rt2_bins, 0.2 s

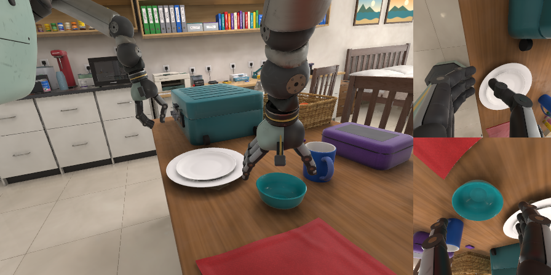R 560 39 98, 18 29 -94, -87 50 -1, 126, tips 0 -75 145, 23 74 147, 0 74 147, -23 74 147. L 318 431 157, 20 -4 -98, 96 -17 21, 23, tips 0 21 145, 23 -20 146, 0 -20 146, -23 -20 147. Camera 291 -343 355, 25 90 -35, 95 -29 -8

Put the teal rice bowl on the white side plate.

0 130 125 115 128 128 128 0 128 128 128 128 128 128 128 128 128 128 128 128 128 128 128 128 128 128 190 128 133 128 128 124 128 128 124 128 128 125 128
